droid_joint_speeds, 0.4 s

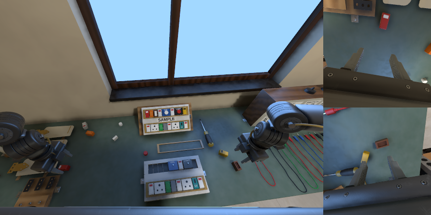R joints 95 63 -121 132 -68 -16 58, 343 -385 121, 0 0 -100, -99 -12 0, 50. L joints 95 79 -120 131 -70 -16 48, 304 453 122, 0 0 -100, 100 -3 0, 64. Torso joints 791. Base. Head 0 48. Camera 131 1 705, 67 0 -74, 0 -100 0

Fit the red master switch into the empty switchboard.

[-0.04, -0.01, -0.01, -0.03, 0.03, -0.02, -0.04, 0.46, -0.04, 0.01, -0.01, -0.08, 0.05, 0.00, -0.10, 0.65, 0.000, 0.000, 0.000, 0.000, 0.00, 0.00]
